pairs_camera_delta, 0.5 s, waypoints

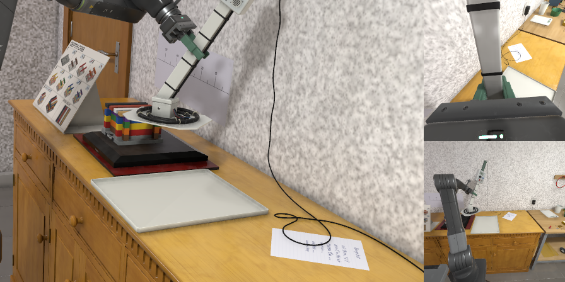R -27 -232 1529, 65 76 -6, -34 22 -91, 28. Base. Camera 559, 10 -96 -27

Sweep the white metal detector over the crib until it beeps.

position x=-2 y=-3 z=+4 rotation rx=+0.1 ry=-0.1 rz=+0.1 grip=-28 | base forward=+0 left=+0 turn_left=+0.0
